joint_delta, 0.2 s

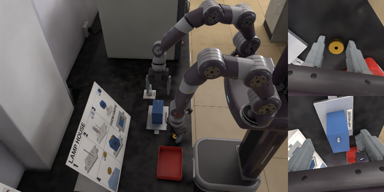R joints -16 23 39 69 30 46 -95, 490 14 145, 0 37 -93, -100 0 0, 94. L joints 1 28 38 100 0 14 34, 393 196 14, -1 0 -100, -58 81 0, 44. Torso joints 715. Base. Camera 438 856 1047, 10 -66 -74, -99 -10 -4

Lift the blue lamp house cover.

R479519499488503487515482 L501466491522501518490500 B500500500
